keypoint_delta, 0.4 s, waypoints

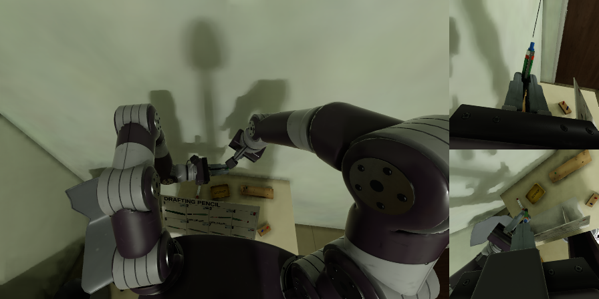R 47 496 378, -21 92 33, 83 35 -43, 0. L 1 617 398, 95 21 23, 17 26 -95, 12. Base. Camera 980, 0 78 63, 100 0 0

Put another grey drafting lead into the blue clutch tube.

R498507502498501497498501497 L500500500498497511502503489 B500500500
